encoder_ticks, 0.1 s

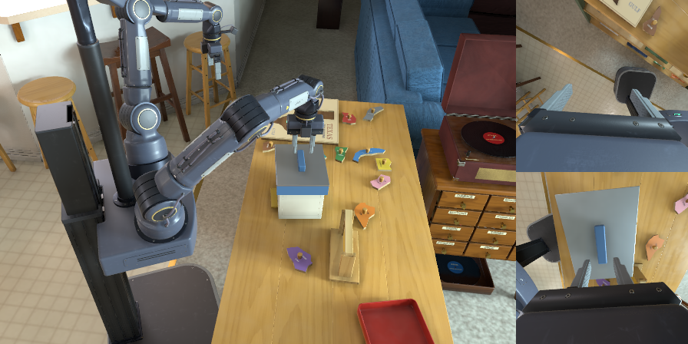R joints -8 46 23 71 -35 79 -35, 545 -66 247, 0 0 -100, 95 -30 0, 42. L joints 22 9 -7 89 -17 74 -25, 381 461 295, 0 0 -100, 0 -100 0, 110. Torso joints 548. Base. Camera 49 -1127 1145, 23 72 -65, 95 -31 0
1957,2566,2314,2854,1649,2942,1645,42,2300,2147,1974,3056,1852,2886,1764,110,548,0,0,2048

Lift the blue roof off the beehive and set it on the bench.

1947,2603,2304,2855,1638,2907,1664,42,2300,2146,1974,3056,1852,2886,1764,110,548,0,0,2048
